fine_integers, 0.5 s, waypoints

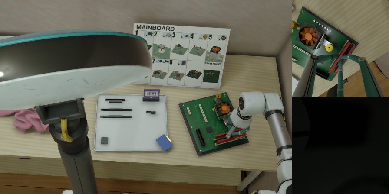R 522 -451 63, 2 0 -100, -88 -47 -2, 1, tips 0 -11 198, 3 4 199, -5 3 198. Base. Camera -144 -150 1472, 48 6 -88, 17 -99 3
52165,-45133,6308,-26805,16094,-303,137,0,-1075,19827,263,358,19861,-504,337,19830,0,0,0

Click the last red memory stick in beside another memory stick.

52198,-45197,5577,-26860,16005,-327,2487,0,872,19077,-2129,-1239,18468,1896,-1118,18600,-5,-11,0
